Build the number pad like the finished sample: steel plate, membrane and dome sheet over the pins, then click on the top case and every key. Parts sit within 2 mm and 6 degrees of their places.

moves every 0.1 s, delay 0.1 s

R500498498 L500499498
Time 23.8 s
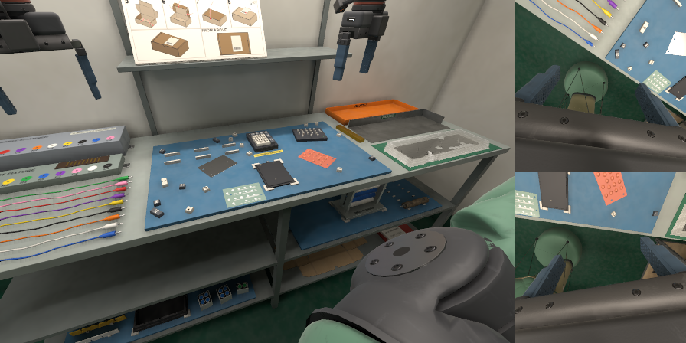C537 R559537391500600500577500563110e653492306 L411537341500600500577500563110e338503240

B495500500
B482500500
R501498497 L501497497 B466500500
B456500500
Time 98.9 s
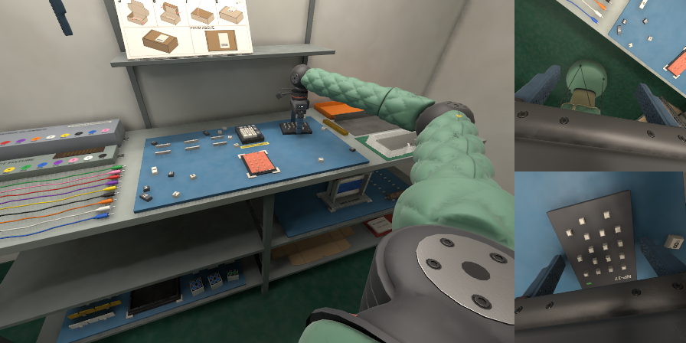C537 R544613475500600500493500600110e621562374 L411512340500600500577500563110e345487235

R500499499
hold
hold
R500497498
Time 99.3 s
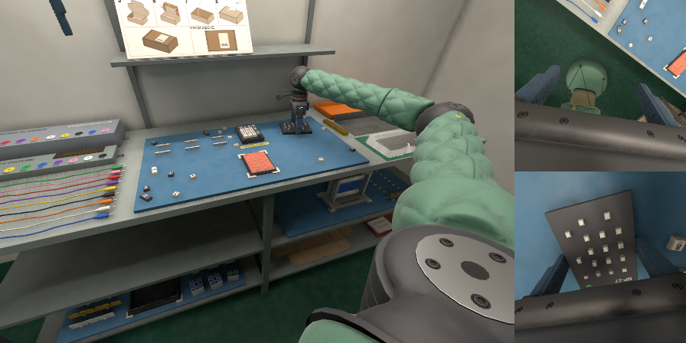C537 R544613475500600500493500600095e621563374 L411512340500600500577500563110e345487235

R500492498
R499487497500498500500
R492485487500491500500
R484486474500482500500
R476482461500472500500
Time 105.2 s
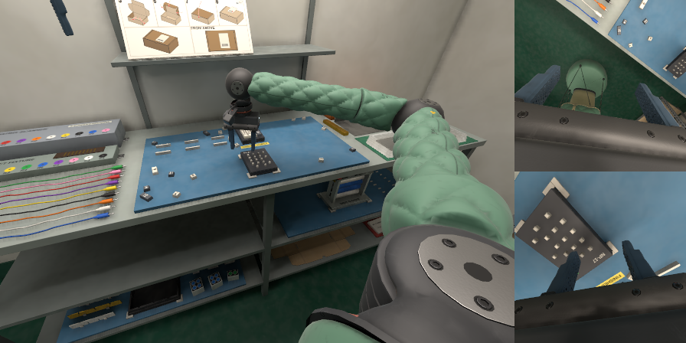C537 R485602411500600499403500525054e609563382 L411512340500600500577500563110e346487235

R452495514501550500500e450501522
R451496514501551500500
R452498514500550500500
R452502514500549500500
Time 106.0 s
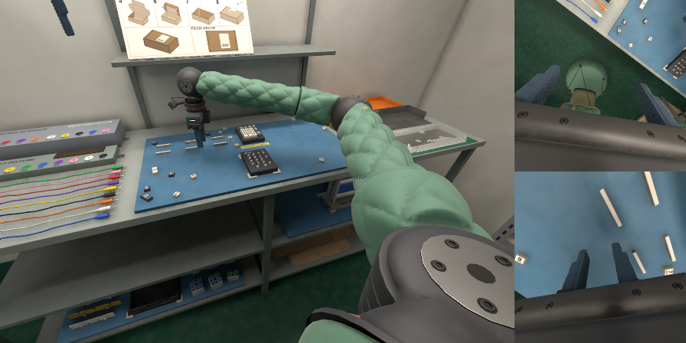C537 R446605424500600500509500600034e570565396 L412512340500600500577500563110e347487235

R451508514501551501500e444507506
R453502514501550501500e447505503
R452498514501550501500e442503502
R452497514500549500500e442501499
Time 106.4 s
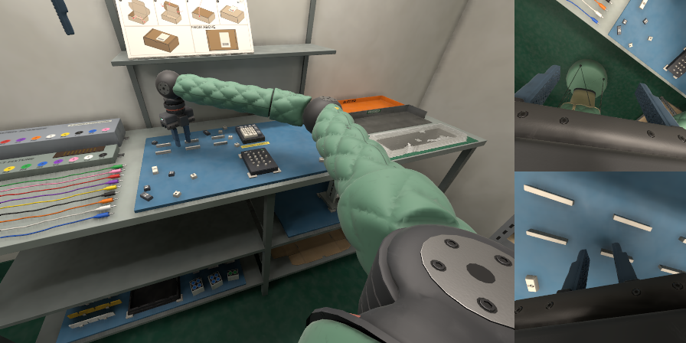C537 R426609430500600500572500569034e550567398 L412513340500600500577500563110e347487235

R451499514500551500500
R453497515501549500500
R456500513501547501500
R461501511501541501500e450503491
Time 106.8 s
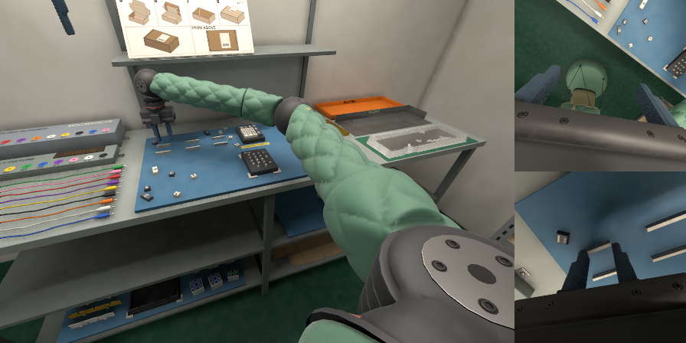C537 R406609437501600499600499506034e529567398 L412512340500600500577500563110e347486235

R471502508501531500500e459501491
R479501506501522500500
R491500503501511500500
hold
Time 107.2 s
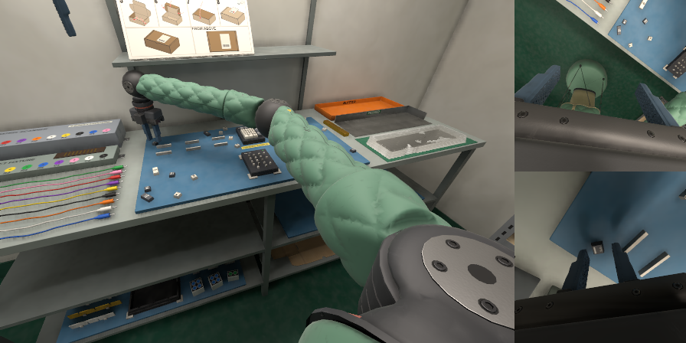C537 R395611441500600499594499466034e514567395 L412513340500600500577500563110e347486235

hold
hold
R500504499500498500500
R499510498500497500500
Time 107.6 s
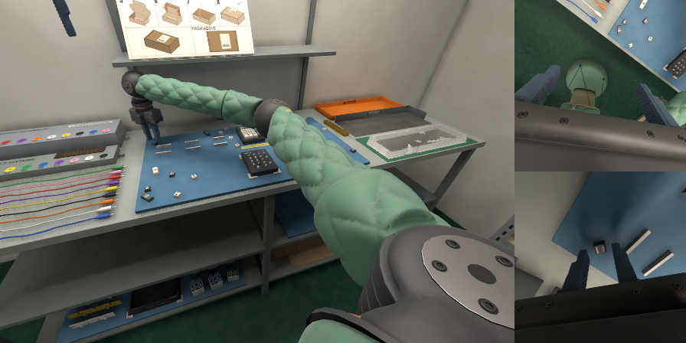C537 R395611441500600500594500465034e513567395 L412513340500600500577500563110e347486235

R499510498
R500504499500499500478
hold
hold
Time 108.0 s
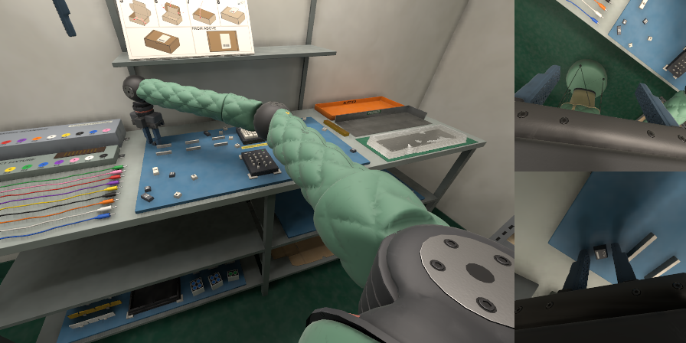C537 R395615441500600500595499468022e513569395 L412513340500600500577500563110e347487235

R500498498
R500497498
R500489498501500500495
R502481498
R513482496500503500500
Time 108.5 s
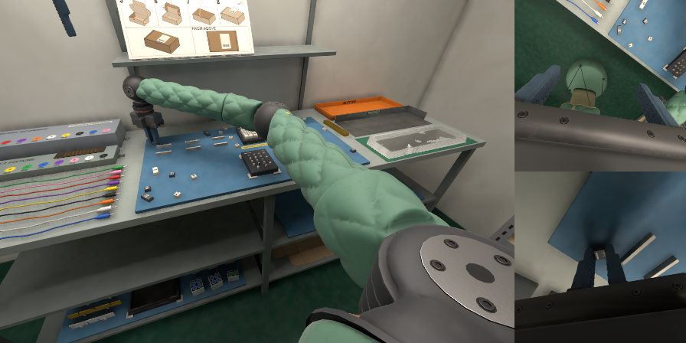C537 R395614441500600500595500468017e513569395 L412513340500600500577500563110e347487235

R528490493500507500500e521501505
R542496490500510501500e540506507
R551497487500512500500e549507506
R556498486499514500500e551507505
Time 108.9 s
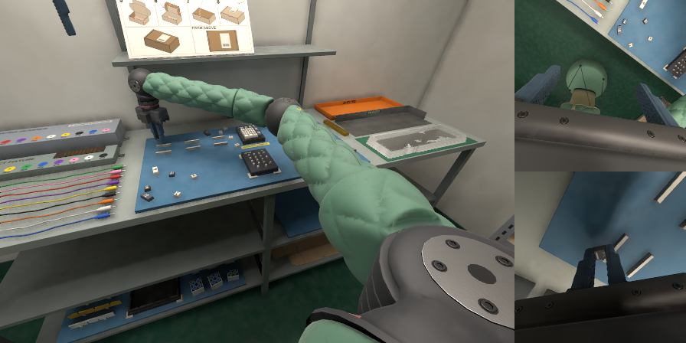C537 R402609439500600501593500462017e525567397 L412512340500600500577500563110e348486235

R555498486499513500500
R556499486499513500500
R556497486499513500500
R556498486499514499500
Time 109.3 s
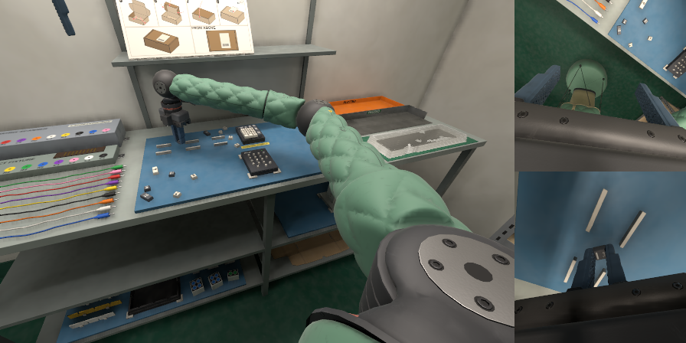C537 R427609433499600501583501444017e548569398 L412512340500600500577500563110e347486235

R556496486500514499500e550501494
R556485486500514500500e550496492
R556474486500513500500e548490491
R556478486499513500500
